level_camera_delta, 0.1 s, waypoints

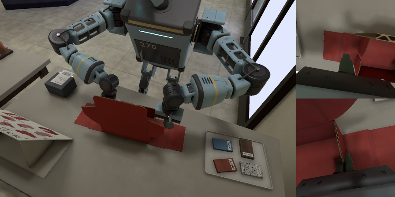R -175 761 507, -9 93 -36, -97 0 25, 3. L 111 676 427, -1 100 0, -95 -1 30, 0. Base. Camera 778, 3 76 65, 100 -4 0

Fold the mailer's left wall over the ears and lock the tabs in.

R500510499501500500501 L565520484500498499501 B500500500
